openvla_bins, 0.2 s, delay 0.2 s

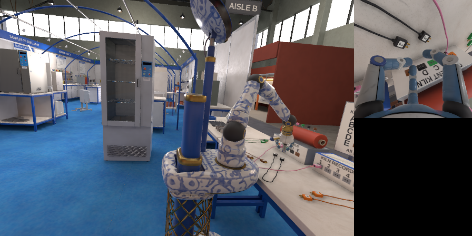R 741 218 1159, 22 81 55, 49 -58 65, 27, tips 0 -10 133, 28 16 146, -20 11 146. Base. Camera 1325, 6 -98 -20

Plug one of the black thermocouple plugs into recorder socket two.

126 131 124 129 121 126 49 128 128 128 128 128 128 128 128 128 128 128 128
